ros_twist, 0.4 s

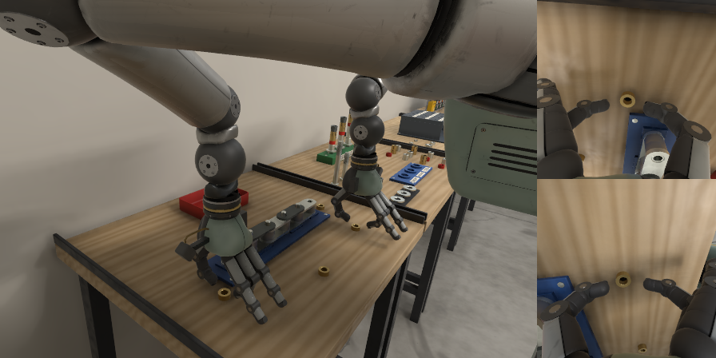R 321 -172 16, -7 1 -100, -100 0 7, 43, tips 0 -32 129, 23 102 129, 0 29 131, -23 100 131. L 395 220 16, -6 1 -100, 100 0 -6, 43, tips 0 31 129, 23 -98 133, 0 -30 131, -23 -103 129. Base. Camera 54 580 415, 55 -75 -36, -79 -61 6

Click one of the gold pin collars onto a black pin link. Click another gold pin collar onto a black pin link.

right_twist: {linear: {x: 0.001, y: -0.001, z: -0.009}, angular: {x: 0.00, y: 0.00, z: 0.00}}
right_gripper: {position: 0.037}
right_thumb: {thumb_x: 0.000, thumb_y: 0.012, thumb_z: 0.000}
right_index: {index_x: 0.000, index_y: 0.000, index_z: 0.000}
right_middle: {middle_x: 0.000, middle_y: -0.010, middle_z: -0.002}
right_ring: {ring_x: 0.000, ring_y: -0.003, ring_z: 0.003}
left_twist: {linear: {x: -0.001, y: -0.002, z: -0.009}, angular: {x: -0.02, y: 0.02, z: 0.00}}
left_gripper: {position: 0.037}
left_thumb: {thumb_x: 0.000, thumb_y: -0.012, thumb_z: 0.000}
left_index: {index_x: 0.000, index_y: -0.002, index_z: 0.000}
left_middle: {middle_x: 0.000, middle_y: 0.010, middle_z: 0.000}
left_ring: {ring_x: 0.000, ring_y: 0.000, ring_z: 0.000}
cmd_vel: {linear: {x: 0.000, y: 0.000}, angular: {z: 0.000}}
